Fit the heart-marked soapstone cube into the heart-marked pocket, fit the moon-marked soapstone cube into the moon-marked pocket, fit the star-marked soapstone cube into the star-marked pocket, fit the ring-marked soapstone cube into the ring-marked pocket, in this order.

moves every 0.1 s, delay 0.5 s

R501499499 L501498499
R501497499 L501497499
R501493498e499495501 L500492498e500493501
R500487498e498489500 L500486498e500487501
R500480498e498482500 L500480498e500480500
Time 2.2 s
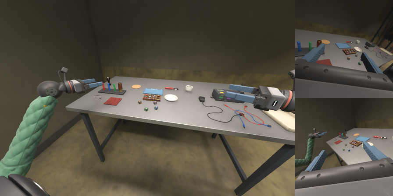C530 R583542343427507568568507573110e659643246 L425553396570507572572492431110e346644286

R501476498e499478502 L501475498e499476502
R501471499e501475504 L501471499e498473505
R501471499e501474504 L501470499e498473505
R501473499e500476503 L500473499e498474503
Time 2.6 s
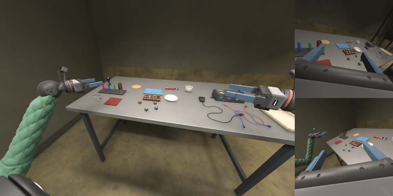C530 R583542343427507568568507573110e659643246 L425553396570507572572491431110e346645286

R501477498e499479500 L500476498e500477501
R500478498e499480500 L500477498e500478501
R500477498e499479501 L501476498e500477502
R501476499e499479502 L501476499e499476502
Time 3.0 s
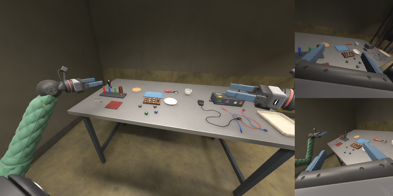C530 R583541343427507568568507573110e659643247 L425552396570507572572492431110e346644287

R501476499e499479501 L501476499e499477502
R501476498e499479501 L500476499e500477501
R501477498e498479500 L500477498e500477501
R501477498e498479500 L501476498e500477501
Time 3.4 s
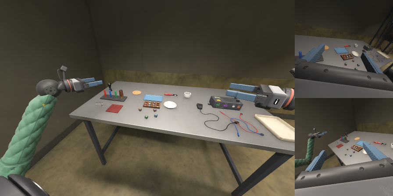C530 R583541343427507568568507573110e660643247 L425551396570507572572491431110e346644287

R500478498e498479500 L501476498e500477501
R500477498e499479501 L501476498e499476502
R501476499e499479502 L500476498e499476501
R501479499e498480500 L500479498e500478500
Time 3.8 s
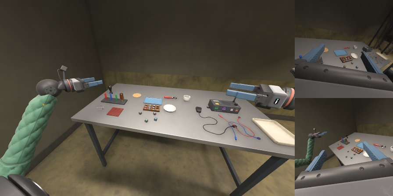C530 R583541342427507568568507573110e660642247 L425551396570507572572491431110e345644287

R501484498e496484496 L501484499e502482498
R501490498e497490497 L501489499e502488499
hold
hold
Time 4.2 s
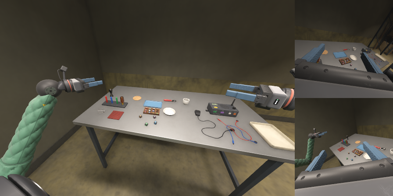C530 R583541342427507568568507573110e660643247 L425551396570507572572491431110e345644287

hold
hold
hold
L509507502498498502460
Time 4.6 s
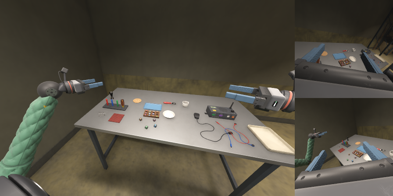C530 R583543342427507568568507573110e659643245 L425554396570507572572491431110e346644285

L518518508494496504460
L527528514491495505460
L531533516490494506460
L532535517490494507460
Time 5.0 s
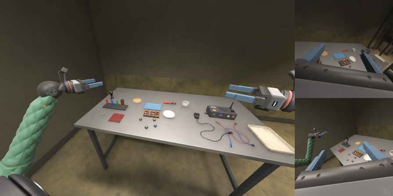C530 R583543343427507568568507573110e659643245 L425553396570507572572491431110e346644285

L532535516490493507475
L533536517489493507500
L532535516489493507500
L532535517489493507500
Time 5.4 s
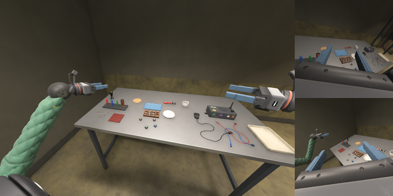C530 R583543343427507568568507573110e659643245 L433562401565517574576489436060e344641287

L532535517489494507500
L533536517489494507500
L532536517489493507500
L532536516489493507500
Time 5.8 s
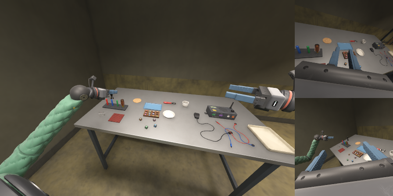C530 R583543342427507568568507573110e659643245 L447578409555534576583488445026e342634296

L533536517489494507500
L532536517489494507500
L532536516490493507500
R500498498 L532536516490493506500
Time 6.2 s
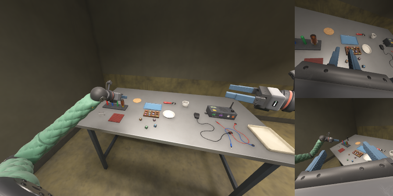C530 R583543342427507568568507573110e659643245 L458592415546549574588489454026e345628311

L532536516489494506500
L531536517489494507500
L531536517490493507500
L531536516490494506500
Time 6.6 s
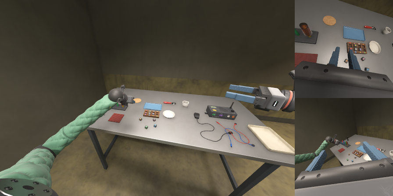C530 R583543342427507568568507573110e659643245 L472610424531566568593492465026e359632326

L529534515491495505500e540505522
L523527512495497503500e523495519
L515518508e512495511
L507509503500499500500e507499504
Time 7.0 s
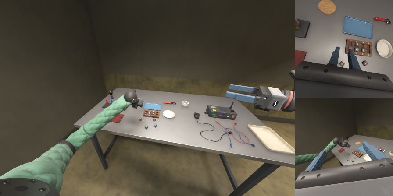C530 R583543342427507568568507573110e659642245 L485625431518578560597496475026e377638338

L502505499500500500500
hold
hold
hold
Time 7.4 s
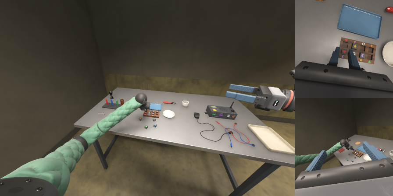C530 R583542342427507568568507573110e658642245 L495638437510585552598500481026e391640346

hold
hold
hold
L498497499
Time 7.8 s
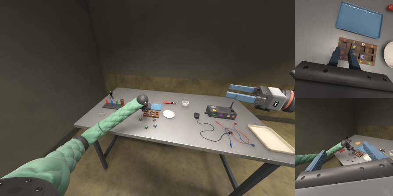C530 R583542342427507568568507573110e659642245 L497641438510585552598500482026e392640347

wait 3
L500503499
L500507499
L500509499
L500507499
